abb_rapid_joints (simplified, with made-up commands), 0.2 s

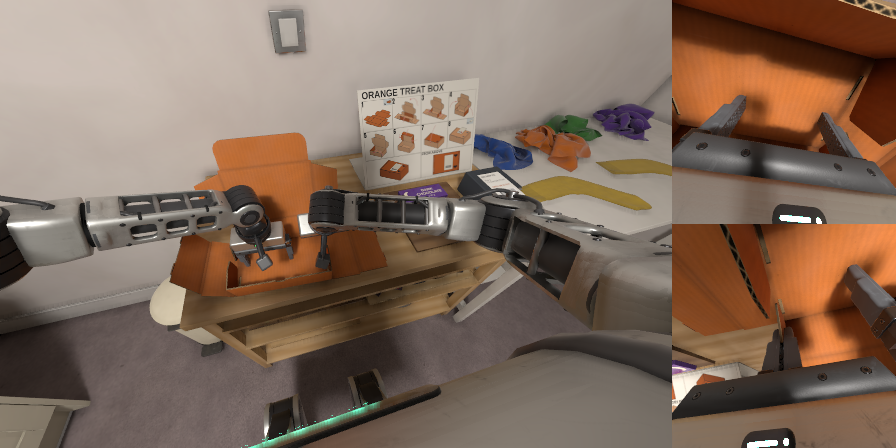R joints 53 28 -78 104 28 -85 76, 476 -82 57, 50 -3 -87, 6 100 0, 2. L joints 77 21 -107 86 74 -66 67, 455 67 15, 9 -1 -100, 7 100 0, 100. Torso joints 398. Base. Head -15 50. Camera 111 -21 517, 62 -17 -76, -26 -97 0
T_ROB_R: MoveAbsJ [52.7,27.7,-77.6,103.9,28.0,-84.5,76.5], v10, fine, tool0;
T_ROB_R: g_MoveTo 2.5;
T_ROB_L: MoveAbsJ [77.4,20.9,-107.2,86.2,74.0,-66.0,67.3], v10, fine, tool0;
T_ROB_L: g_MoveTo 99.8;
Set_torso [397.9];
Set_base [0.0,0.0,0.0];
Set_head [-15.1,50.0];

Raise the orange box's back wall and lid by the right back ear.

T_ROB_R: MoveAbsJ [51.8,27.2,-77.8,102.5,29.0,-84.2,76.5], v60, fine, tool0;
T_ROB_R: g_MoveTo 0.0;
T_ROB_L: MoveAbsJ [76.0,20.5,-107.8,84.5,73.1,-64.7,68.2], v40, fine, tool0;
T_ROB_L: g_MoveTo 100.0;
Set_torso [396.5];
